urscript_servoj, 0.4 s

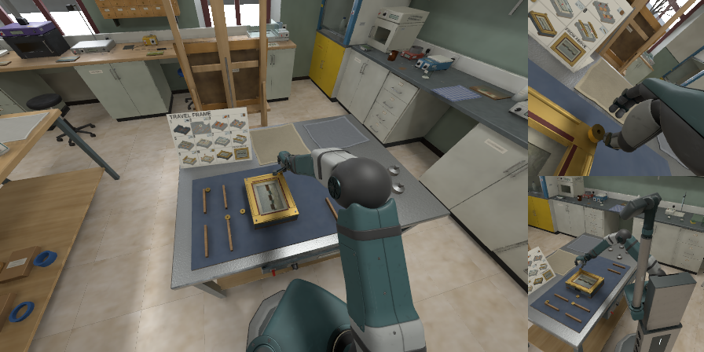R joints -45 46 91 -6 0, 544 497 107, 15 15 -98, 70 69 21, 34, tips 10 25 123, 24 74 126, 7 74 126. Torso joints 690. Base. Head 36 51. Camera 2 217 777, 51 37 -78, 59 -81 0
servoj([-0.7771, 0.8059, 1.5875, -0.1073, -0.0010])
rq_move(164)
set_thumb([0.010, 0.025, 0.123])
set_index([0.024, 0.074, 0.126])
set_middle([0.007, 0.074, 0.126])
set_torso([0.690])
set_base([0.000, 0.000, 0.0000])
set_head([0.6268, 0.8906])

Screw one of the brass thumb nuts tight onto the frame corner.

servoj([-0.7984, 0.7788, 1.6496, -0.1362, -0.0016])
rq_move(138)
set_thumb([0.018, 0.015, 0.125])
set_index([0.024, 0.075, 0.126])
set_middle([0.007, 0.074, 0.125])
set_base([0.000, 0.000, 0.0008])
set_head([0.6292, 0.8910])
